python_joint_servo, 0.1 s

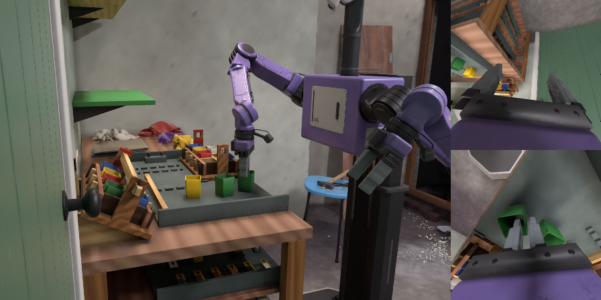R joints 124 21 48 116 -50 -64 129, 403 -75 88, -2 -2 -100, 60 80 -3, 18. L joints 145 138 67 134 -52 -120 20, 339 446 210, 52 -24 -82, 42 91 0, 94. Torso joints 731. Base. Camera 920 1124 470, -34 -91 -23, -94 35 1
right.servo_j([2.169, 0.367, 0.832, 2.023, -0.876, -1.124, 2.254])
right.gripper.move(0.018)
left.servo_j([2.536, 2.408, 1.169, 2.345, -0.912, -2.090, 0.355])
left.gripper.move(0.094)
torso.move(0.731)
base.move(0.000, 0.000, 0.000)

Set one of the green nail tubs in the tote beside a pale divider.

right.servo_j([2.151, 0.355, 0.815, 2.022, -0.909, -1.091, 2.259])
left.servo_j([2.535, 2.409, 1.170, 2.346, -0.912, -2.091, 0.355])
